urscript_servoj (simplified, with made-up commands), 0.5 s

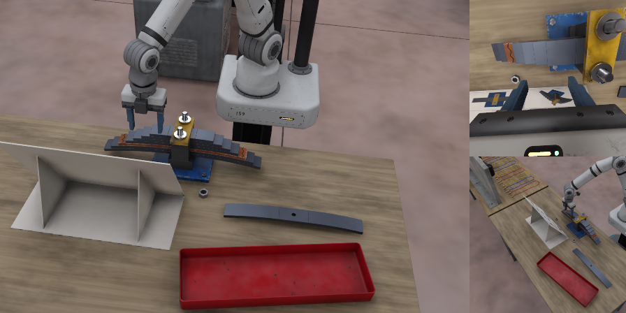R joints 36 21 109 0 50 -35, 455 -287 161, 0 -1 -100, 1 100 -1, 68. Torso joints 480. Base. Camera 1531 17 1059, -74 -4 -67, -10 99 6
servoj([0.6263, 0.3615, 1.9004, -0.0084, 0.8719, -0.6114])
rq_move(97)
set_torso([0.480])
set_base([0.000, 0.000, 0.0000])

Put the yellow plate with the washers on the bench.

servoj([0.5156, 0.1903, 2.1169, -0.0058, 0.8349, -0.5026])
